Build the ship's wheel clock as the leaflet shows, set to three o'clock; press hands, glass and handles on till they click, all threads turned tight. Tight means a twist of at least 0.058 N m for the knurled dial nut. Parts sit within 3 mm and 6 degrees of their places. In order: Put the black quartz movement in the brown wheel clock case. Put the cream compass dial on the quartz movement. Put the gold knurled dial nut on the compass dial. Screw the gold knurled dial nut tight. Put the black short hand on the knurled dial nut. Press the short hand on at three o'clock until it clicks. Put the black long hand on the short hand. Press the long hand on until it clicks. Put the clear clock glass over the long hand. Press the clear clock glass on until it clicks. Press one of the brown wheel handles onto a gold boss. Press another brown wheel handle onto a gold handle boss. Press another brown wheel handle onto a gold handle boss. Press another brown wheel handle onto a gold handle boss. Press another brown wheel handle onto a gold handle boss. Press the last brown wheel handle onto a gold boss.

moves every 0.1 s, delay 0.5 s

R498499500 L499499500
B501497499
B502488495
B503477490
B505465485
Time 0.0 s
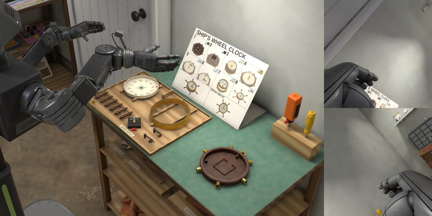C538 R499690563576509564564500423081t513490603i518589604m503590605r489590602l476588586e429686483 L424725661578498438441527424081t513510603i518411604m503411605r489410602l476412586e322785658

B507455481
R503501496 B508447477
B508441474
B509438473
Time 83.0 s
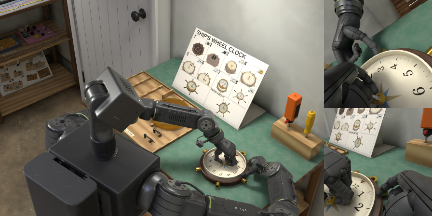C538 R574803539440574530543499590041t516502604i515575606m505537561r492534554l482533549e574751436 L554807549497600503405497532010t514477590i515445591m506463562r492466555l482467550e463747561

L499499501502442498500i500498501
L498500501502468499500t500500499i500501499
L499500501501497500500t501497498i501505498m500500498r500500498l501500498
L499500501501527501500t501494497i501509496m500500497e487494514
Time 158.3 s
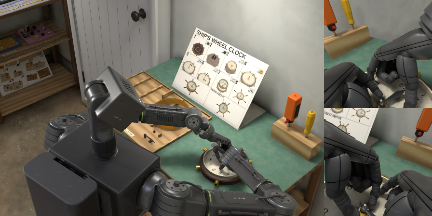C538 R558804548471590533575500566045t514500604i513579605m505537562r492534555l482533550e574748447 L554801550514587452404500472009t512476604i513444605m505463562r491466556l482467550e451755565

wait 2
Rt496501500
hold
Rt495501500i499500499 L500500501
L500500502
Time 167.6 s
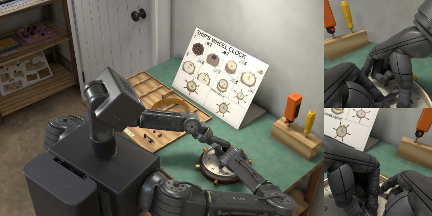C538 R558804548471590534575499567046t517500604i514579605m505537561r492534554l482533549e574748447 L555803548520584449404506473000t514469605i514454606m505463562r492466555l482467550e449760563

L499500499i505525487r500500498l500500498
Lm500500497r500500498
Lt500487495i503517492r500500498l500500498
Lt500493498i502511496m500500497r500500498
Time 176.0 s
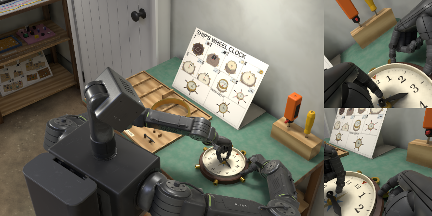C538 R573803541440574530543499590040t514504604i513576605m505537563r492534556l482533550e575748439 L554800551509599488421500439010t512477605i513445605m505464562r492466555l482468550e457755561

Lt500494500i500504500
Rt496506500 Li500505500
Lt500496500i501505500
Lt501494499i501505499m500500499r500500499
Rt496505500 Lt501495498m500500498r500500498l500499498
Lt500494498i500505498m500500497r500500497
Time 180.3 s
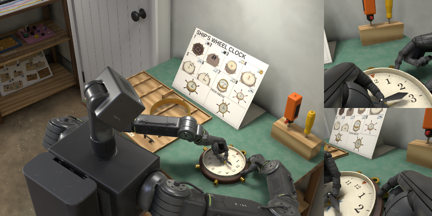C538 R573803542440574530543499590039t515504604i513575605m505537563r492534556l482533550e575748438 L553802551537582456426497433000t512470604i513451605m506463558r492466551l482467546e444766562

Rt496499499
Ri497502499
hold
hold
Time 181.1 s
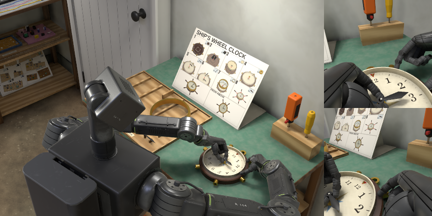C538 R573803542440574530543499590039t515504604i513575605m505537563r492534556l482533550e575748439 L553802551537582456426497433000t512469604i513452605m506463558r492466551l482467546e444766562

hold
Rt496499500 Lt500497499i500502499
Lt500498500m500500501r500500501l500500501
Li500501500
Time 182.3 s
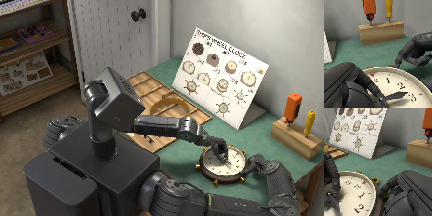C538 R573803542440574530544499590039t515504604i513575605m505537563r492534556l482533550e575748438 L553802551537582456426497433000t513469604i514452605m506464559r492466552l482467547e444766562

Li500501499l500500501
Lt499499499
Lm500500501r500500501
Li500501500
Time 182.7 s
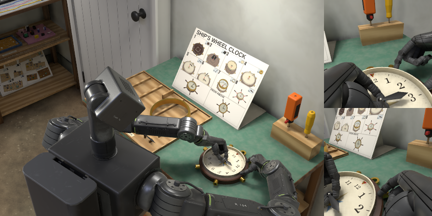C538 R573803542440574530544499590039t515504604i513575605m505537563r492534556l482533550e575748438 L553802551537582456426497433000t513468605i514452605m506464559r492466552l482467547e444766562

Ri497503500
Lt500497500i500503500
Lt500498500i500501500
Rt495498500 Lt500500499i500500499
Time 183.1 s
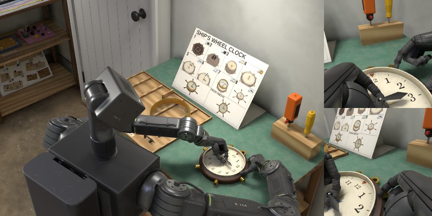C538 R573803542440574530543499590039t515504604i513575605m505537563r492534556l482533550e575748438 L554802551537582456426497433000t513469604i513452605m506464560r492466553l482467548e444766562

Lt500501500i500499500
Lt500502500i500498500
Lt500503500i500497500
Ri497504499 Lt500504500i499496500
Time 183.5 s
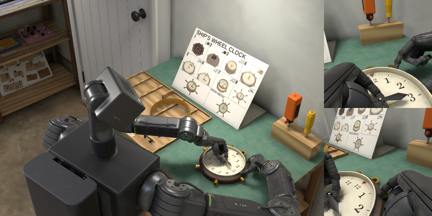C538 R573803542440574530544499590039t515504604i513575606m505537563r492534556l482533550e575748438 L553802551537582456426497433000t513468605i513452605m506464560r492466553l482467548e444766562

Lt500505500
Li499497500m500500501r500500501l500500501
Li500498500m500500502
Ri497504499 Lr500500501l500500501
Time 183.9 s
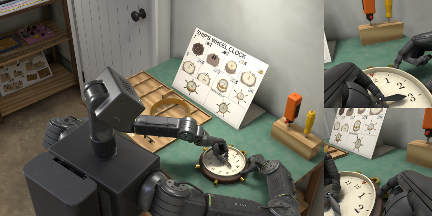C538 R573803542440574530544499590039t515504604i513575606m505537563r492534556l482533550e575748438 L553802551537582456426497433000t513470604i513451605m506464560r492466553l482467548e444766562

Lr500500501l500500501
Rt495497500 Li500499500
hold
Ri497504499
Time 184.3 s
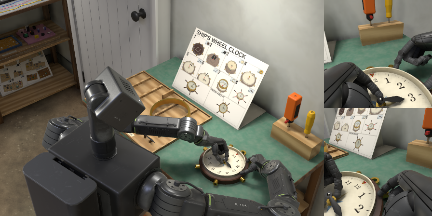C538 R573803542440574530543499590039t515504604i513575606m505537563r492534556l482533550e575748438 L553802551537582456426497433007t512475604i513447605m506464561r492466554l482467549e444766562

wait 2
Ri497505499 L500499500501500501500
Rt495496499 L500499500503500503500
L500498499507501506500
L500497499510502508500e512487503
L500496499513502510500
L501495499515502511500
L501495499516503512500
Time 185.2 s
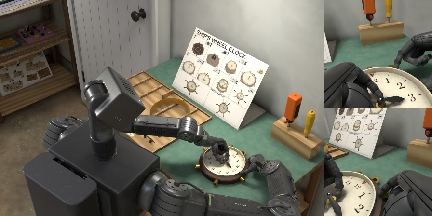C538 R573803542440574530543499590039t515504605i513575605m505537563r492534556l482533550e575748439 L554802551537582456426497433008t512475604i513446605m506463562r492466555l482467550e444766562

L501495498516503512500
L501495499516503511500
Rt495495500 L501496498514502511500
L501497499512502509500
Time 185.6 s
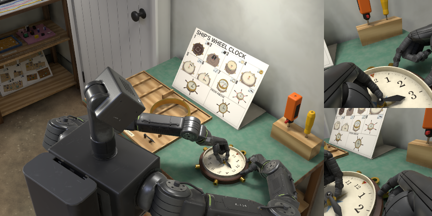C538 R573803542440574530543499590039t515504604i513575605m505537563r492534556l482533550e575748438 L553802551530588463425497434008t512475604i513446605m506463562r492466555l482467550e447763563

Rt495495499 L501498499509501507500
hold
Ri497505499
hold
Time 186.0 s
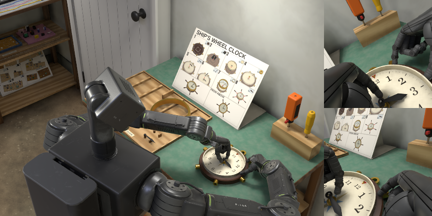C538 R573803542440574530543499590039t515504604i513575605m505537563r492534556l482533550e575749438 L553800551516597480423499436008t512475604i513446605m506463562r492466555l482467550e453758562

hold
hold
Lt500497500i500501500
Lt500495500i500504500
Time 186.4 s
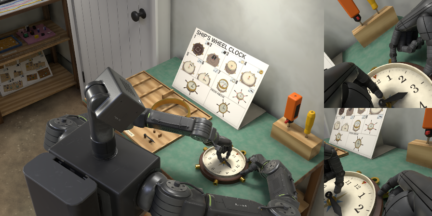C538 R573803542440574530543499590040t515504604i513576605m505537563r492534556l482533550e575749438 L554800550509599489423500437008t512475604i513446605m506463562r492466555l482467550e458755561

Rt496497500
L499499501i500504500
Lt500497499i500503499
Lt501494498i501505498m500500498r500500498l501500498
Rt495498499 L499500500m500500497
Lr500500498
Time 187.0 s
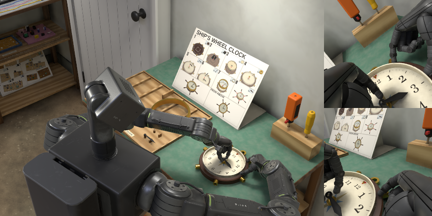C538 R573803542440574530544499590040t515503604i513575605m505537563r492534556l482533550e575749438 L554800550508599489423500437004t513472604i513448605m506463562r492466555l482467550e458755561

Lt500495499m500500497r500500498l500500498
Lr500500498
Lt500497499i500503499m500500497r500500498l500500498
Rt496499500
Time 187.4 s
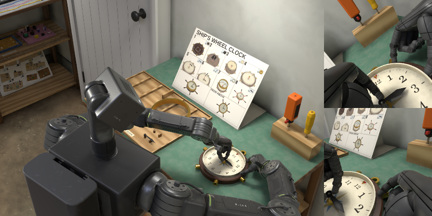C538 R573803542440574530543499590040t515504604i513576605m505537563r492534556l482533550e575749438 L554800551508599489423500437001t513470604i513450605m506463561r492466554l482467549e458755561

Lm500500499
hold
L499500501499501499500
L499500501497501498500
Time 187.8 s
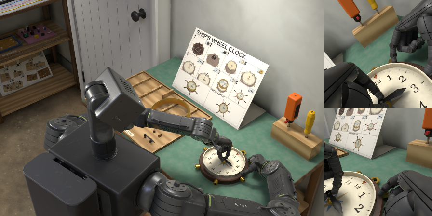C538 R573803542440574530544499590040t515504604i513576605m505537563r492534556l482533550e575749438 L554800550509599489423500437000t513470604i513450605m506463558r492466552l482467547e458755561

Rt496499500 L499500502494502496500
L499500502491502494500
L498500502489503492500
Ri496504500 L498501502488503492500e485506506
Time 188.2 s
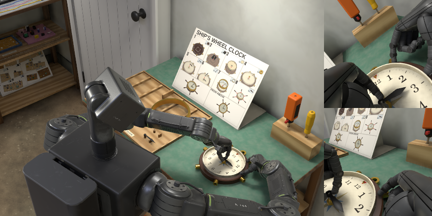C538 R573803542440574530544499590040t515504604i513576605m505537563r492534556l482533550e575749438 L554800550509599489423500437001t513470604i513450605m506463556r492466551l482467546e458755561

L498501502490502493500
L499500502493502495500
Rt496499500i496505499 L499501501496501497500
Ri498505499
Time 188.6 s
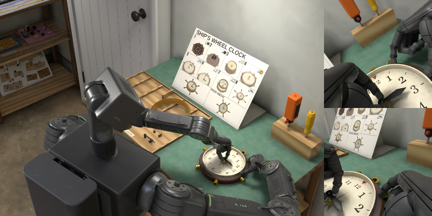C538 R573803542440574530543499590040t515504604i513576605m505537563r492534556l482533550e575749438 L554800551512598483421499438001t513470604i513450605m506463556r492466551l482467546e456756562

Rt498500500i500504499r500500499 L499500500499500499500
Ri500503499m500500499
L499500501
Ri499501500m500500498r500500499l501500499
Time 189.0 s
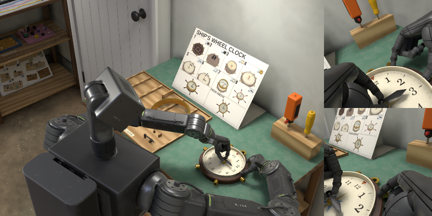C538 R573803542440574530544498590039t515504604i513576606m505537563r492534556l482533550e575749438 L553800551519594473420499440001t513470604i513450605m506463556r492466551l482467546e452758563

hold
L499500501499500499500
L499500501498500498500
L499500501495500496500
L498500501493499494500
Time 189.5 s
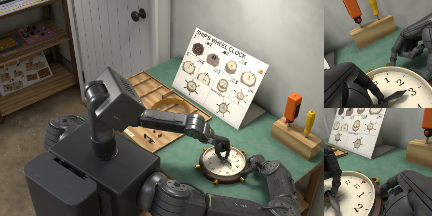C538 R573803541440574530544499590039t516504604i514576606m505537562r492534555l482533550e575749438 L553800551520594471420499441001t513470604i513450605m506463556r492466551l482467546e451758563

L498500501492499492500
L498501501492499491500
L498501501493499493500
L498501501495499495500
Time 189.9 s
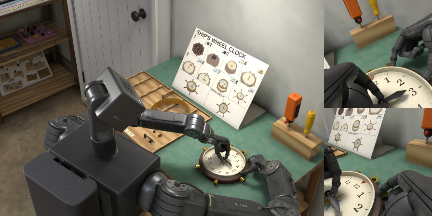C538 R573803541440574530544499590039t516504604i514576606m505537561r492534554l483533549e575748438 L553800551520593471420499441001t513470604i513450605m506463556r492466551l482467546e451758564

L499500501497500497500
hold
hold
hold
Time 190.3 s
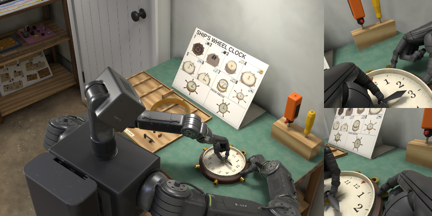C538 R573803541440574530544499590039t516504604i514575606m505537561r492534554l483533549e575748438 L553800551527589464420500440001t513470604i513450605m506463556r492466551l482467546e447761564

L499500500
L499501500
hold
hold
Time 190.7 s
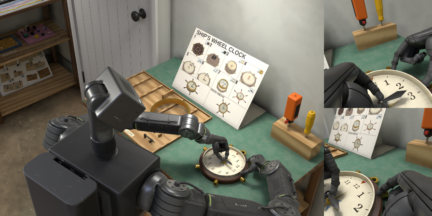C538 R573803541440574530544499590039t516504604i514575606m505537561r492534554l483533549e575748438 L553800551531586460420501440001t513470604i513450605m506463556r492466551l482467546e445763564

L499501500
L499501500
hold
L499501500
hold
L500501500
hold
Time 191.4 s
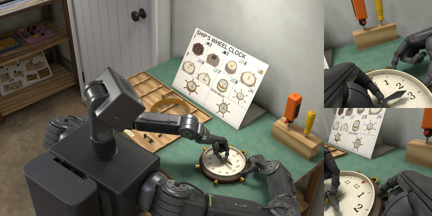C538 R573803541440574530544499590039t516504604i514575606m505537561r492534554l483533549e575748438 L553800551531586460420501440001t513470604i513450605m506463556r492466551l482467546e445763564

hold
L499501501
hold
hold
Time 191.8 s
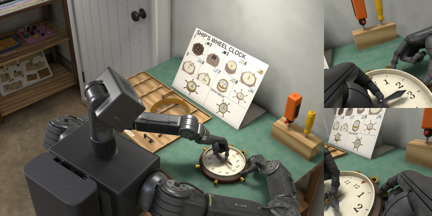C538 R573803541440574530544499590039t516504604i514575606m505537561r492534554l483533549e575748438 L553801551531586460420501440001t513470604i513450605m506463556r492466551l482467546e445763564

L499501500
hold
hold
hold
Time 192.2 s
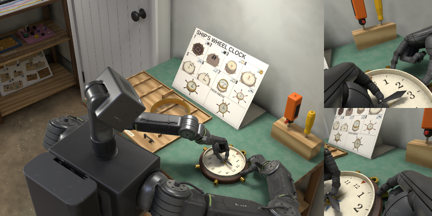C538 R573803541440574530544499590039t516504604i514575606m505537561r492534554l483533549e575748438 L553801551531586460420501440001t513470604i513450605m506463556r492466551l482467546e445763563

hold
L499501500
L499502500
Li500502500
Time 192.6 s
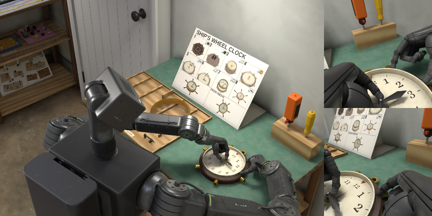C538 R573803541440574530544499590039t516504604i514575606m505537561r492534554l483533549e575748438 L553801551531586460420501440001t513470604i513450605m506463556r492466551l482467546e445763563

Lt500499500i500501500
Lt500501500i500499500
Lt500502500
Lt500502500i500498500
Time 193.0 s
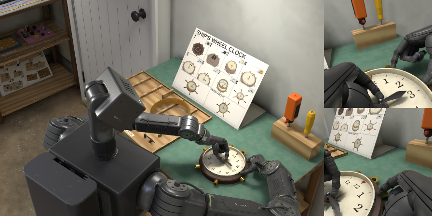C538 R573803541440574530544499590039t516504604i514575606m505537561r492534554l483533549e575748438 L553801551531586460420501440001t513470604i513450605m506463556r492466551l482467546e445763563

hold
Li500499500
L499500501501500501500t500503500m500500502r500500502l500500501
L500499500504500503500m500499503r500500503l500500503
L500498500508499506500i499499500r500500504
L501497499511499508500m500500502r500500502l500500503
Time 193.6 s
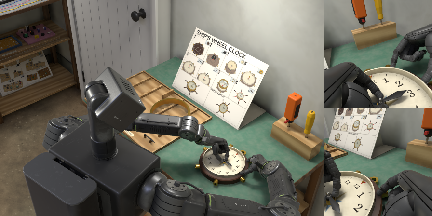C538 R573803541440574530544499590039t516504604i514575606m505537561r492534554l483533549e575748438 L553802551531586460420501440004t513472604i513448605m506463556r492466551l482467546e445764563

L501496499514499511500m499500502r500500502
L501495499516500512500t500501500
L501496498517500513500m500500502e524481496
L501495499518500514500
L500496498517500514500
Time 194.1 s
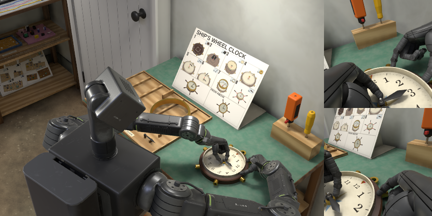C538 R573803541440574530544499590039t516504604i514575606m505537561r492534554l483533549e575748438 L553802551529588463420501440007t512474604i513447605m506463559r492466554l482467548e446763563

L500496499516500513500
L500497499513500510500
L500498500509500507500
L500499499506500504500
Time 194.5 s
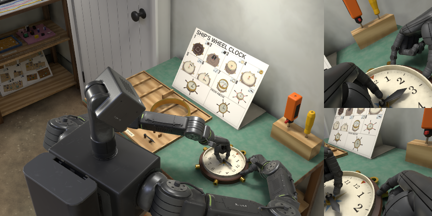C538 R573803541440574530544499590039t516504604i514576606m505537561r492534554l483533549e575748438 L553801551518596478420501439008t512475604i513446605m505463561r492466555l482467550e452759562

hold
hold
hold
hold
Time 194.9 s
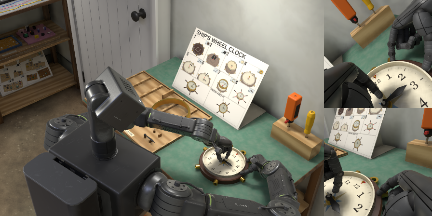C538 R573803541440574530544499590039t516504604i514576606m505537561r492534554l483533549e575748438 L553800551504600495420500439008t512475604i513446605m506463562r492466556l482467550e459754560

Lt500496500i500504500
hold
hold
L499500501t500497500i500503500
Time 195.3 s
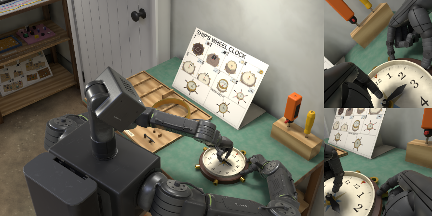C538 R573803541440574530544499590039t516504604i515575606m505537561r492534554l483533549e575748438 L553800551501600500420501439008t512475604i513446605m506463562r492466556l482467550e461752559

Lt500501500i500501500
Lt501495498i501506498r499500499
Lt500499500i500501500r499500500
Lt500497499i500503499
Lt501491497i502509496m500501498r500500498l500500499
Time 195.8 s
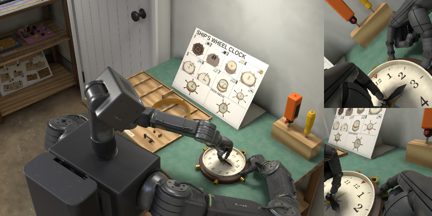C538 R573803541440574530544499590039t516504604i515576606m505537561r492534554l483533549e575748438 L553800551501600500420501439002t513471604i513450605m506463562r492466556l482467550e461752559

Lt502483493i503517492m500500497l500500498
Lt502483493i503517492l501500498
Lm500500497r500500498l501500498
Lr500500498l501500498
Li502517492m500500497r500500498
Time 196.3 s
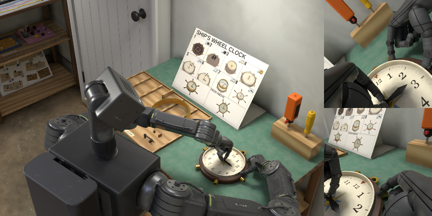C538 R573803541440574530544499590039t516504604i515575606m505537561r492534554l483533549e575748438 L553800551501600500420501439000t513469603i514454604m506463562r491466555l482467550e461752559

Lr500500498l500500498
Lt504485494m500500497r500500498
Lt504487495i503515493r500500498l500500498
Lt504488496i503513494m500500498r500499498
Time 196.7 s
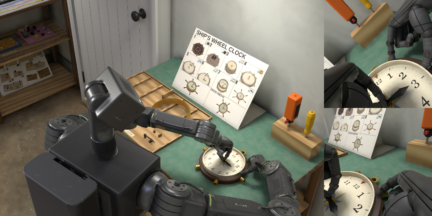C538 R573803541440574530544499590039t516504604i514576606m505537561r492534554l483533549e575748438 L553800551501600500420501439000t512465602i515456604m506463558r492466553l482467547e461752559

Lt502496499i502509496m500499498r500499498l500499498
Lt502498500i501508497
L499500499t503500500i501506498r500499499
L499499499t503501501i500505498m500500501
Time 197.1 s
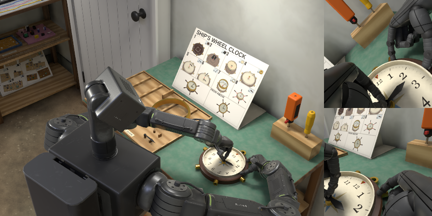C538 R573803541440574530544499590039t516504604i514575606m505537561r492534554l483533549e575748438 L553799551501600500421501439000t512463602i514457604m506463555r492466550l482467545e461752559

Lt503507502i500499500r500500503l500500501
Lt503512503i499492501m500500505l500501504
Lt502513503i499490501m500501505r500501507l500501506
Lt502512502i499491501
Lt500506501m500500502l501500503
Lt500502500i500499500m500500502
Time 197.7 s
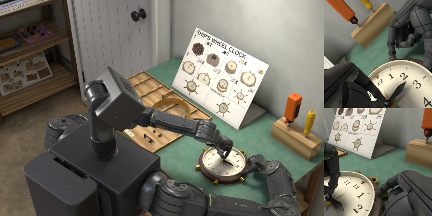C538 R573803542440574530544499590040t516504604i515575606m505537561r492534554l483533549e575748438 L553799551501600500421501439000t510461601i514456604m506462553r492465548l482466543e461752559

hold
Lt500499500m499500502
L499501500500499500500
L499502500499497500500m500500502
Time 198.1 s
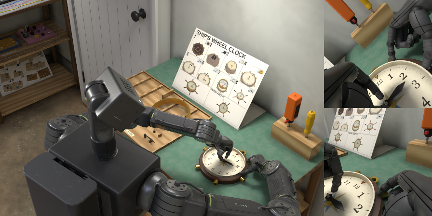C538 R573803541440574530544499590039t516504604i515576606m505537561r492534554l483533549e575748438 L553799551501600500420501439006t513474604i513447605m506463558r492466554l482467548e461752559

L499503500499495500500e503497499
L499503501500494500500
L499502501500495500500e505491500
Le505492500
hold
